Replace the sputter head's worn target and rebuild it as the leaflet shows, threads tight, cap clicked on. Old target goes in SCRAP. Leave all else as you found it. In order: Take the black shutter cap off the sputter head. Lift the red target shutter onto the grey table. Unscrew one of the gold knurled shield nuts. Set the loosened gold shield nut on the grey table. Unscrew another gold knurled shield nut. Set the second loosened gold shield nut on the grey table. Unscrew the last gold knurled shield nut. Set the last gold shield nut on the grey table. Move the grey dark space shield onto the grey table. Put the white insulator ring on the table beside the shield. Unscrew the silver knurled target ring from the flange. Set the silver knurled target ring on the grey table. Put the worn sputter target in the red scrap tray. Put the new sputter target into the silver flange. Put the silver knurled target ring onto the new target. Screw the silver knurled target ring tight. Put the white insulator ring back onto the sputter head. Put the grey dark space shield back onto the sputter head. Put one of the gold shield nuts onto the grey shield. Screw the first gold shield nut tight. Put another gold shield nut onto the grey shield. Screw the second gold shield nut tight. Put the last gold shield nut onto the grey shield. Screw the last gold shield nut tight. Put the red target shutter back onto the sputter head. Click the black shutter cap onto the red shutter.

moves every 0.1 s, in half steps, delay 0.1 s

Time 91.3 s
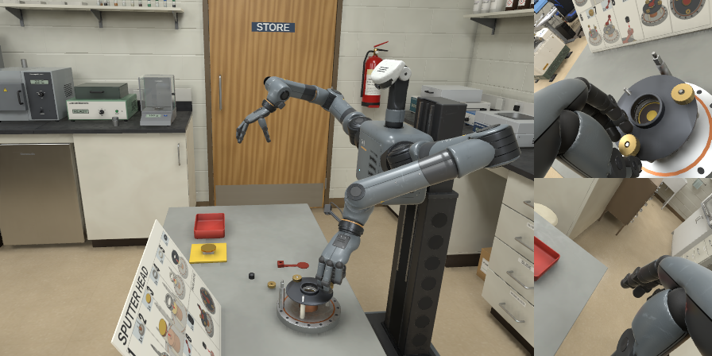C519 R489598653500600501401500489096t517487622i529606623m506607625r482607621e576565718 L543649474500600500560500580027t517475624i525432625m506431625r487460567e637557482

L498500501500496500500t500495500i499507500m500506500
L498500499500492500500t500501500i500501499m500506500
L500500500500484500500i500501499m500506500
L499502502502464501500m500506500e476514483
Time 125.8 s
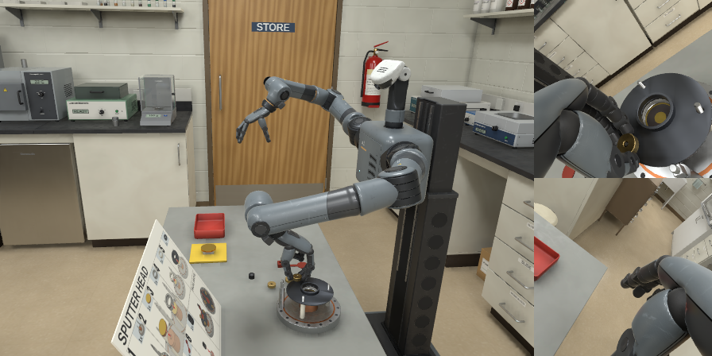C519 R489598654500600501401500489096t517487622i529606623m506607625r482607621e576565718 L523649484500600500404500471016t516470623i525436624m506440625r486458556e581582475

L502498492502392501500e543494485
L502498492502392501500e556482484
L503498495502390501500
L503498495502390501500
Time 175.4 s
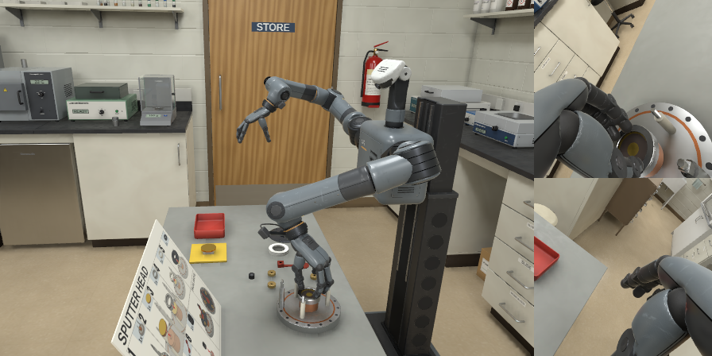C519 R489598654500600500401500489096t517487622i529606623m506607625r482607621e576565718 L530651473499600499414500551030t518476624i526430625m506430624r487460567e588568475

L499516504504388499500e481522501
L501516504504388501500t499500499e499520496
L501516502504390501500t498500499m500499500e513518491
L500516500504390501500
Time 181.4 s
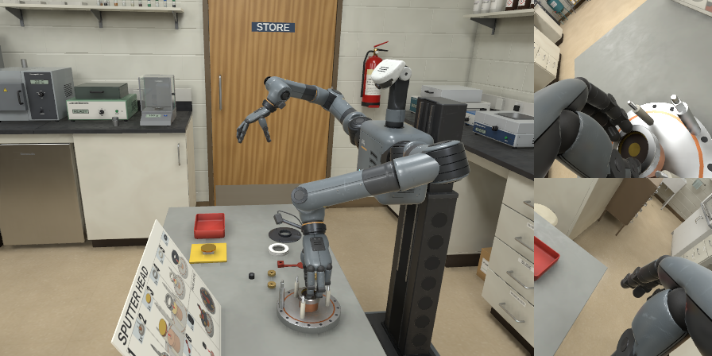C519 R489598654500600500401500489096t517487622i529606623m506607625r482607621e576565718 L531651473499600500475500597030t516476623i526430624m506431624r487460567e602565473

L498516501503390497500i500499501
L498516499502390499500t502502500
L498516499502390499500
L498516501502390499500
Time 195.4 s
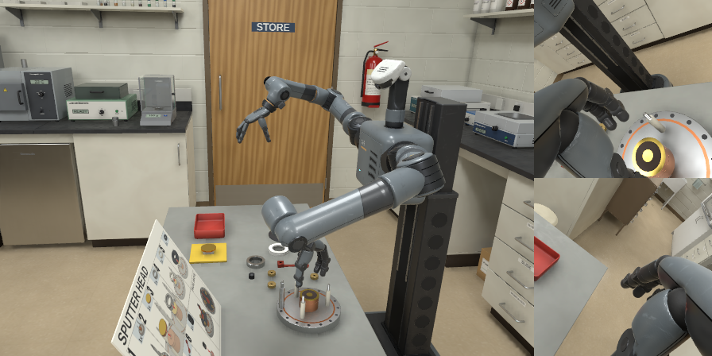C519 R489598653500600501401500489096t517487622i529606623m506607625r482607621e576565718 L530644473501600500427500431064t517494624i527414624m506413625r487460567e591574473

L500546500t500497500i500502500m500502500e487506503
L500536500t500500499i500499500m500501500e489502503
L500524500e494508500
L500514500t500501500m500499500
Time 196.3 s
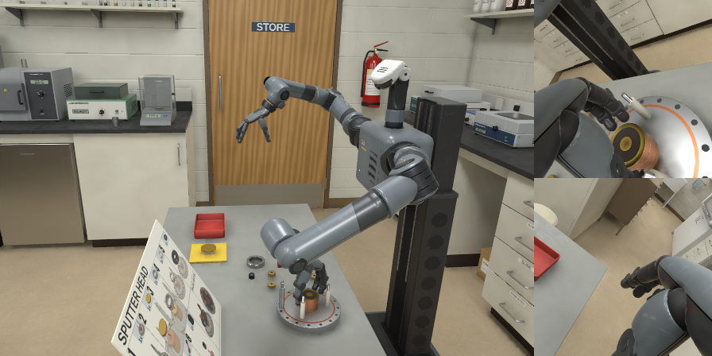C519 R489598653500600501401500489096t517487622i529606623m506607625r482607621e576565718 L530656473501600500428501431062t517492624i527414625m506414625r487460567e588577474

Lm500505500
Lt500496500i500505500m500505500
Lt500496500i500505500m500505500
Lt500496500i500505500m500505500
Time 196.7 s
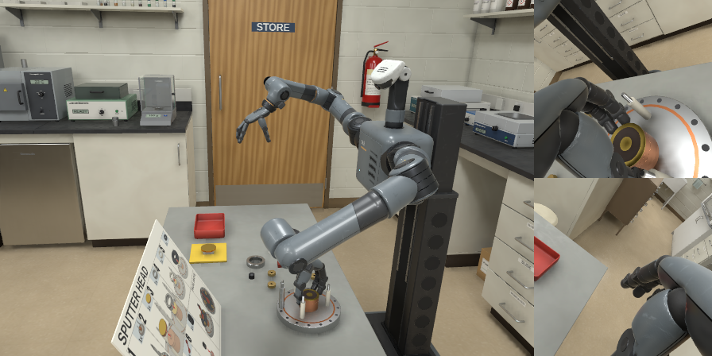C519 R489598653500600501401500489096t517487622i529606623m506607625r482607621e576565718 L530656473501600500428501431051t517487624i527420625m506420625r487460567e588577474

Lt500496500i500505500m500506500
Lt500496500i500500499m500505500
Lt500499500i500501500m500501500
Lt500495500i500503500m500502499r500500498
Lt500491499i500506500m500504498r500500497
Lt500490498m500505498
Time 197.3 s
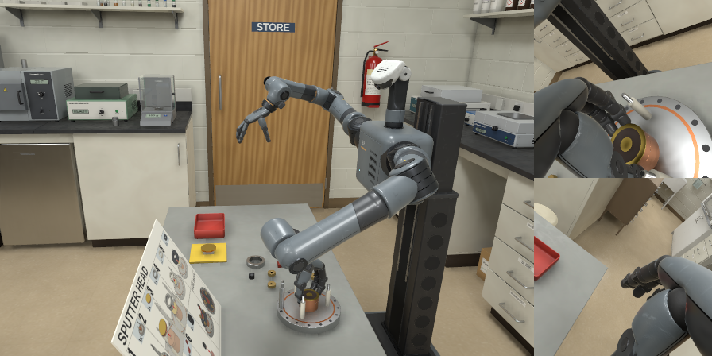C519 R489598653500600501401500489096t517487622i529606623m506607625r482607621e576565718 L530656473501600500428501431045t517484624i526422625m506424625r487460566e588577474

Lt501489498i499507499m500507498r500500497
L500496500r500500497
L500492500
L500486500m500506499r500500497
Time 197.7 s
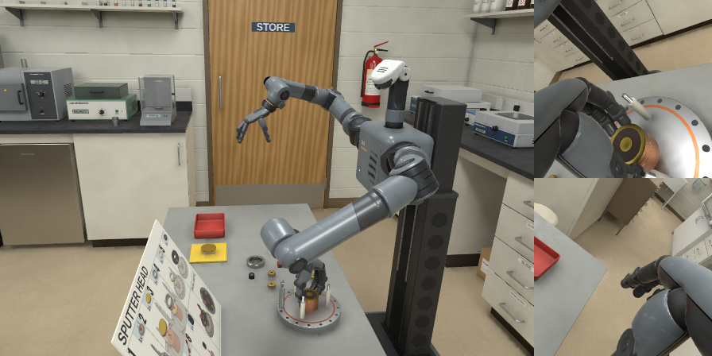C519 R489598653500600501401500489096t517487622i529606623m506607625r482607621e576565718 L530656473501600500428501431043t517483623i526423625m506424624r487460562e588577474

L502480501
L502474501
L500470500r500499497
L500462500
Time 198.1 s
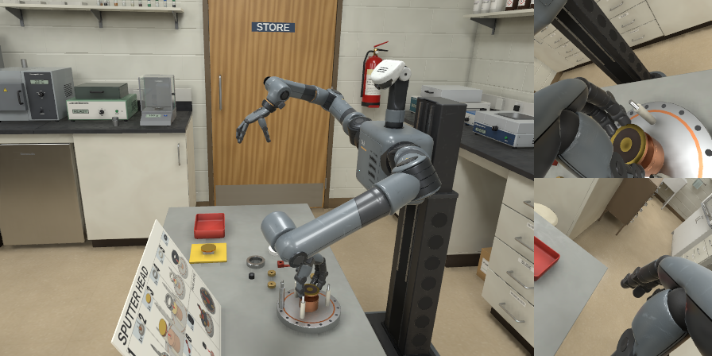C519 R489598653500600501401500489096t517487622i529606623m506607625r482607621e576565718 L530651473501600500428501431043t517483623i526423625m506425625r487460559e589575473

L499454502
L493448512501498498500
L483446526501494498500r500499499
L463462552500488500500
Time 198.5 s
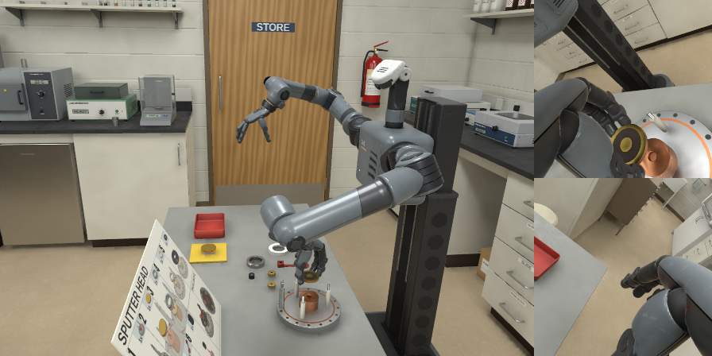C519 R489598653500600501401500489096t517487622i529606623m506607625r482607621e576565718 L529641475501600500429501430043t517484623i526423625m506425625r487459557e591573473

L444482576500480500500
L434496590501474498500
L431502595502470501500e455504515
L431506595502468501500
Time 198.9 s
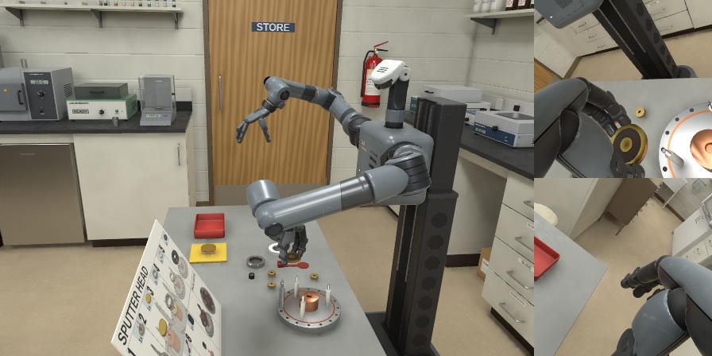C519 R489598653500600501401500489096t517487622i529606623m506607625r482607621e576565718 L517637492502600500441501420043t517484623i526423625m506425625r486458556e585573475

L430506597502468501500
L430508597502466501500
L431510595500464500500
L429512595499464502500
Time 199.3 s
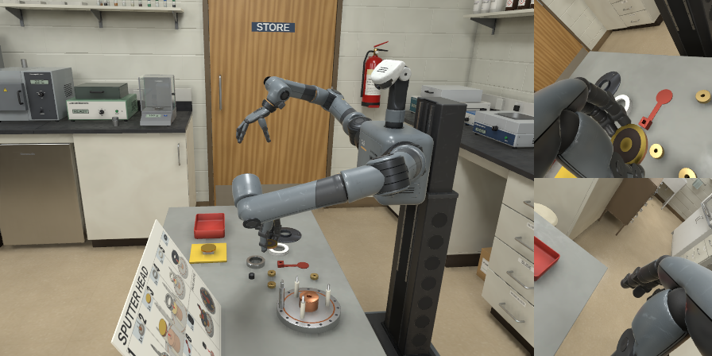C519 R489598653500600501401500489096t517487622i529606623m506607625r482607621e576565718 L503639513502600500462501407043t517484623i526423625m506425625r486458556e574575479

L428510597501464502500
L431510595501464502500
L429512595501462502500
L428512597501462502500
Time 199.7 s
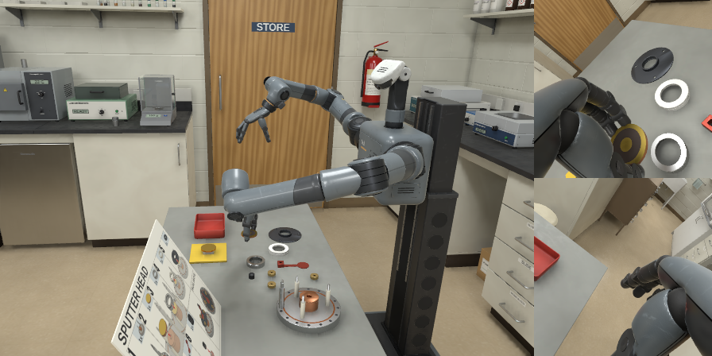C519 R489598653500600501401500489096t517487622i529606623m506607625r482607621e576565718 L488642534501600500488500401043t517484623i526423625m506425625r486458556e564578486

L428510597500464500500e453506545
L430510597500464500500e448502554
L429512595501464502500
L429514595501466502500
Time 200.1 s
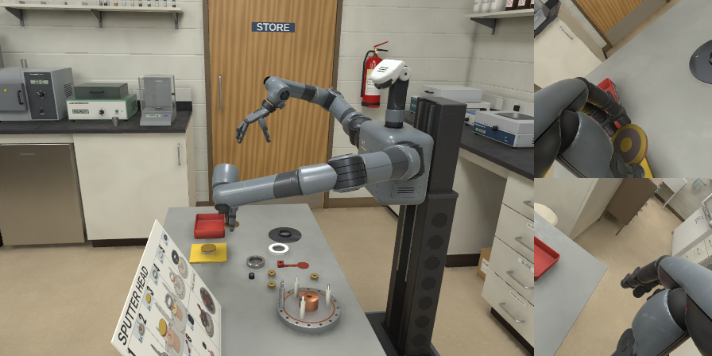C519 R489598653500600501401500489096t517487622i529606623m506607625r482607621e576565718 L473644555502600500515499401043t517484623i526423625m506425625r486458556e553580496

L429510595499468502500
L431512593499470502500
L435510588499472502500
L444510578499476502500
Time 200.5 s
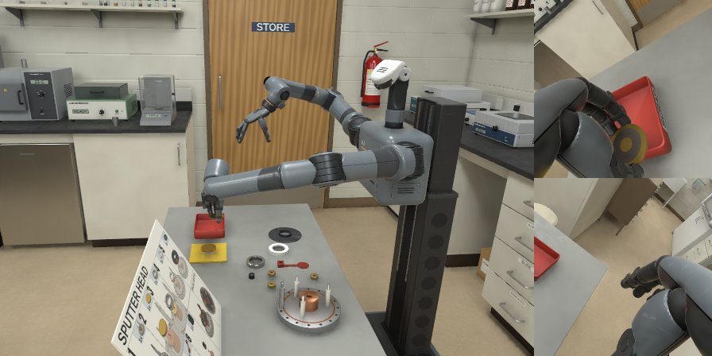C519 R489598653500600501401500489096t517487622i529606623m506607625r482607621e576565718 L458647575502600500537499407043t517484623i526423625m506425625r486458556e542583512

L452508564499480502500
L462506548501486504500
L472504534499490504500
L485504517
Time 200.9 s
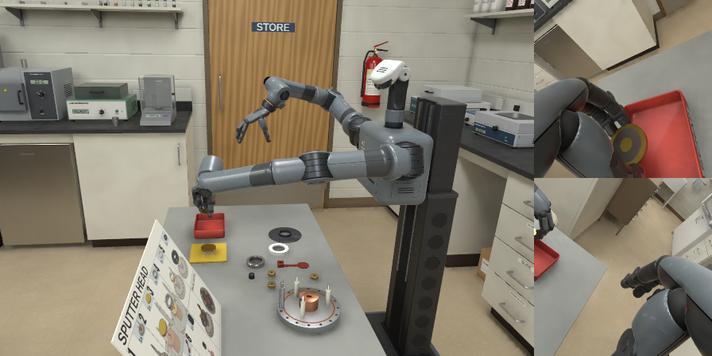C519 R489598653500600501401500489096t517487622i529606623m506607625r482607621e576565718 L449649589501600500549500413043t517484623i526423625m506425625r486458556e537587529

L495500505
hold
hold
hold
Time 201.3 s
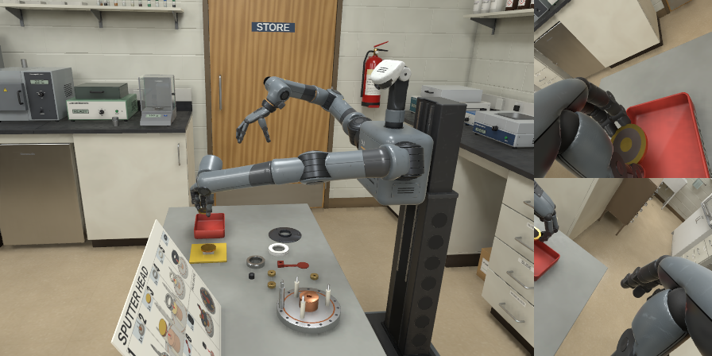C519 R489598653500600501401500489096t517487622i529606623m506607625r482607621e576565718 L447649590500600500550500414043t517484623i526423625m506425625r486458556e536588532

hold
L509516506
L518536511
L520550511
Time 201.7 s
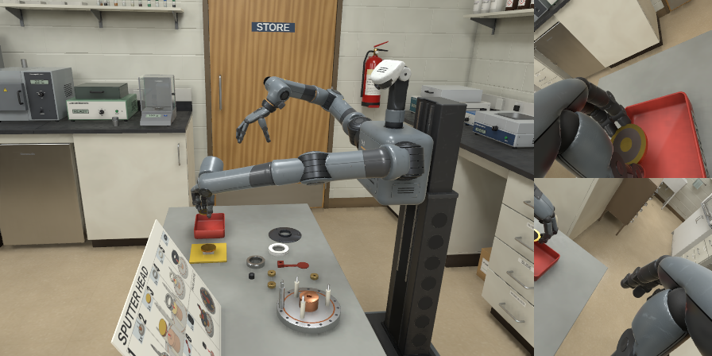C519 R489598653500600501401500489096t517487622i529606623m506607625r482607621e576565718 L449651591500600500550500414043t517484623i526423625m506425625r486458556e536589532

L516554510502500501500
L511554507
L505546503
L502536501
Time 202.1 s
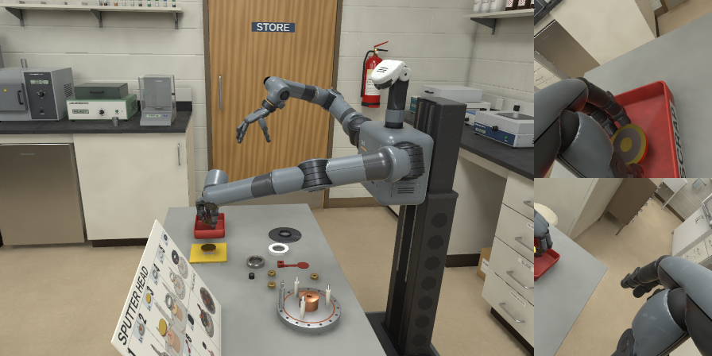C519 R489598653500600501401500489096t517487622i529606623m506607625r482607621e576565718 L452663593500600501550501413043t517484623i526423625m506425625r486458556e537594530

L500524500
L500512500
hold
hold
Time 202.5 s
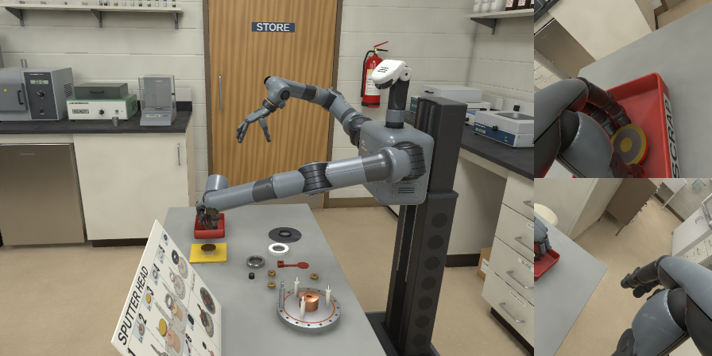C519 R489597653500600501401500489096t517487622i529606623m506607625r482607621e576565718 L452666593500600501550501413043t517484623i526423625m506425625r486458556e537597532

hold
Lt501492499i500505499m500504499
Lt500497500i500502500m500501500
Lt500501500i500499500m500499500
Lt500501500i500498500m500499500
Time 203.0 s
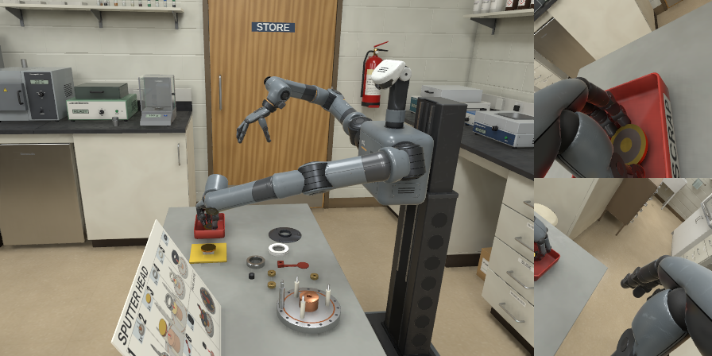C519 R489598653500600501401500489096t517487622i529606623m506607625r482607621e576565718 L452666593500600500550500413044t517484623i526423624m506425625r486458556e537597532

Lt500502500i500498500m500498500
Lt500503500i500498500m500498500
L501508498t500507500i500495500m500493500r500501502
Lt500510501i501494500m500492500r500501505
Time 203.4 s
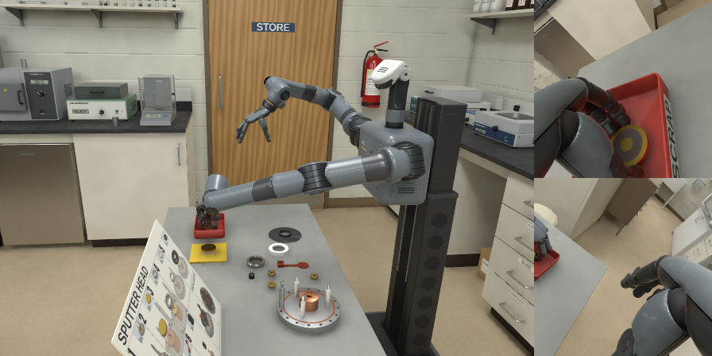C519 R489598653500600501401500489096t517487622i529606623m506607625r482607621e576565718 L452666593500600500550500413047t517485623i527421625m506422625r486458556e537597532

Lt500511501m500494500r500500506
Lt500510501r500501506
Lt500508500r500501505
L501510496r500501504
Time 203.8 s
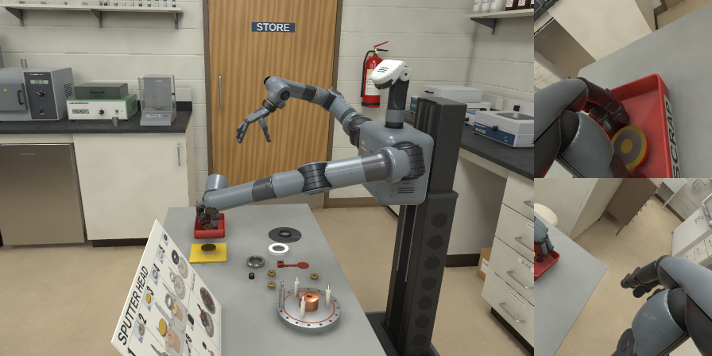C519 R489598654500600501401500489096t517487622i529606623m506607625r482607621e576565718 L452666593500600500550500413062t517493624i527415625m506415625r487459563e537597532

hold
L501508496t500503500
hold
L501504496t500501500
L501498496
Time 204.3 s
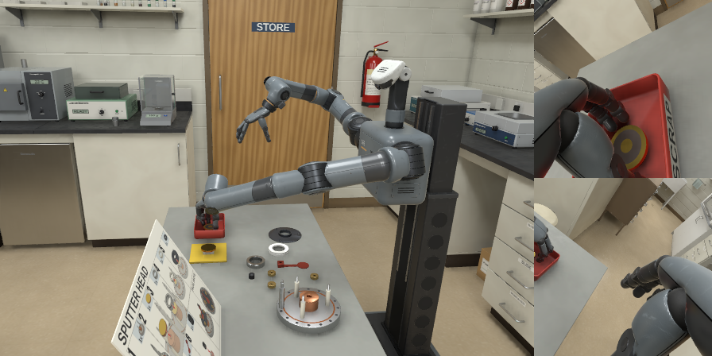C519 R489598653500600501401500489096t517487622i529606623m506607625r482607621e576565718 L452666593500600500550500413064t517495624i527415625m506415625r487460566e537597532

L501482496t500500499
L500466492t500499500
L504456470500496500500t500497500
L507458442500492500500t500497500
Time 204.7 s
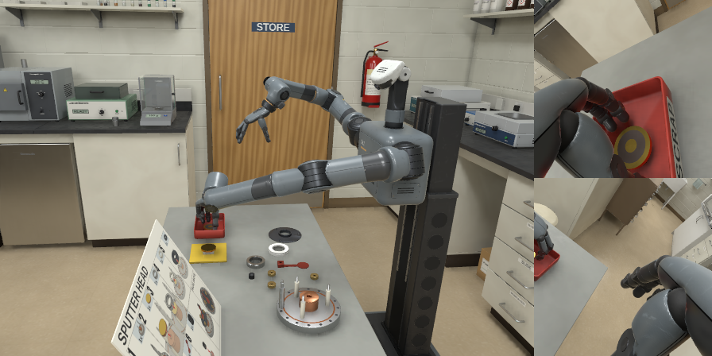C519 R489598653500600501401500489096t517487622i529606623m506607625r482607621e576565718 L452662592500600500550500413064t517495623i527415625m506415625r487459566e537594530

L507464413500488500500t500497500
L506472392500486500500
L508476384501484498500
L510478387501484498500
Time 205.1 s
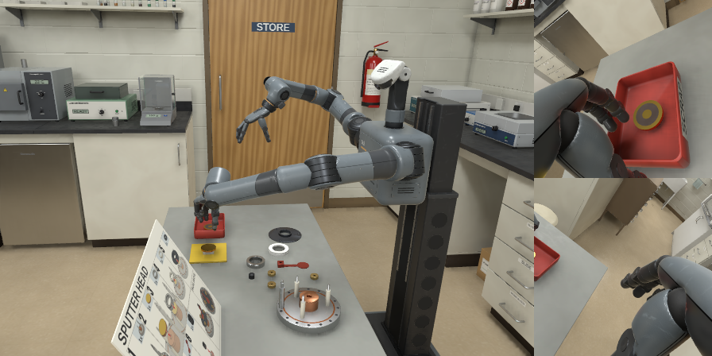C519 R489598653500600501401500489096t517487622i529606623m506607625r482607621e576565718 L453655575499600500557501418061t517492624i527415625m506415625r487459566e541586515

L509480397500486500500
L507482413500488500500
L506486433501492498500
L503490451501496498500
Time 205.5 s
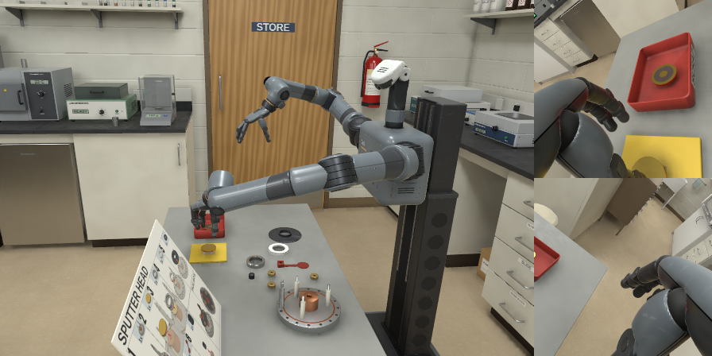C519 R489598653500600501401500489096t517487622i529606623m506607625r482607621e576565718 L454650552499600501566501425061t517492624i527415625m506415625r487459566e549582502

L501496473
L500500492498498499500
hold
hold
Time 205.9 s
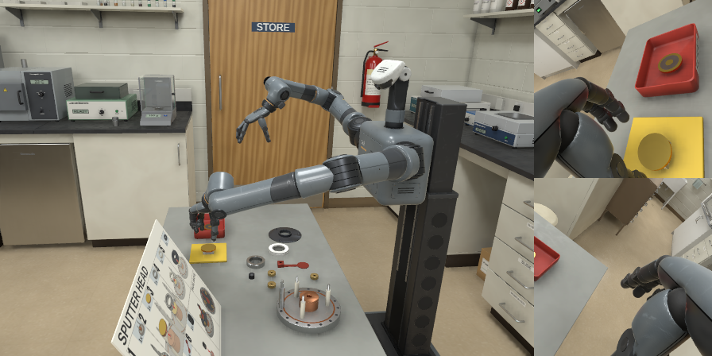C519 R489598653500600501401500489096t517487622i529606623m506607625r482607621e576565718 L455649546500600501568500426061t517492624i527415625m506415625r487459566e551581499

L501514504t500501500i500499500m500499500
L502528507
L502540509
L502544509
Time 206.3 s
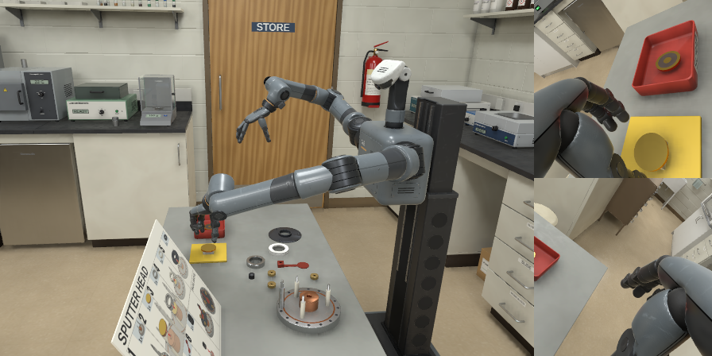C519 R489598653500600501401500489096t517487622i529606623m506607625r482607621e576565718 L455652547500600500568500427062t517492624i527414625m506414625r487459566e550583499

L502544509
L502538507
L501530502
L500522500
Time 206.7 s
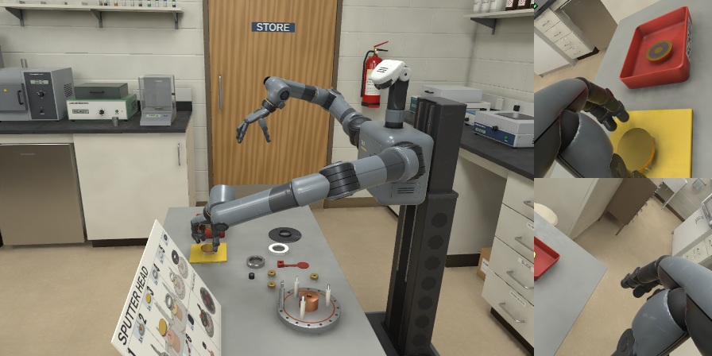C519 R489598653500600501401500489096t517487622i529606623m506607625r482607621e576565718 L455661548500600500568500426062t517493624i527414625m506414625r487459566e549588501

L500512500
hold
hold
Lt500497500i500503500m500503500
Lt500495500i500505500m500505500
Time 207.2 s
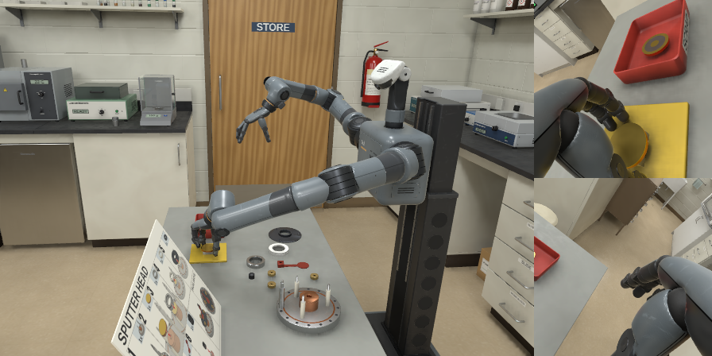C519 R489598653500600501401500489096t517487622i529606623m506607625r482607621e576565718 L455664549500600500568500426062t517492624i527414625m506414625r487459566e549589501

Lt500495500m500505500
Lt500495500i500505500m500505500
Lt500496500i500505500m500505500
Lt500496500i500505500m500505500
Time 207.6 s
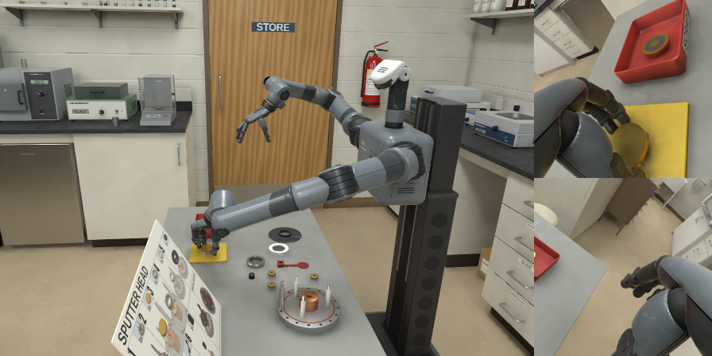C519 R489598653500600501401500489096t517487622i529606623m506607625r482607621e576565718 L455664549500600500568500426051t517487624i527420625m506420625r487459566e549589501

Lt500496500i500505500m500506500
Lt500501500i500499500m500506500
Li500499500m500502500
Lt500496500i500502500m500501499
Lt500491499i500505499m500503498r500500498
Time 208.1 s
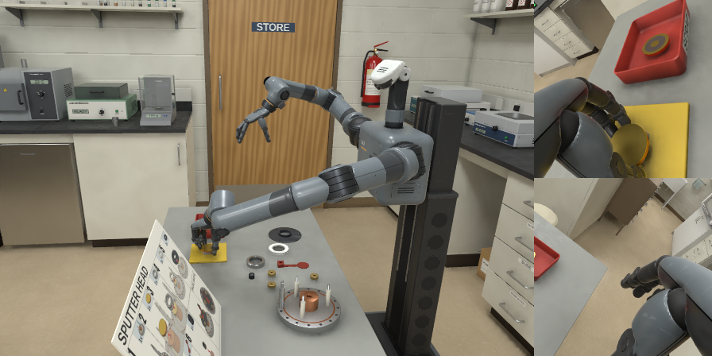C519 R489598653500600501401500489096t517487622i529606623m506607625r482607621e576565718 L455664549500600500568500426045t517486624i526423625m506425625r487459566e549589501

Lt501488499i500506499m500505498r500500497
hold
L500496500t501489499i500506500m500506499r500500497
L500490500r500500497
L500482500
